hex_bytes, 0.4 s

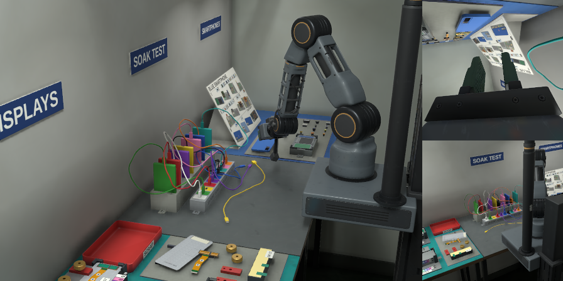R 205 678 1955, -26 49 83, -95 0 -30, 30. Base. Camera 802, 0 34 94, 100 0 0

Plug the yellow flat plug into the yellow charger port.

AC0932AA5800800800AE5800800800
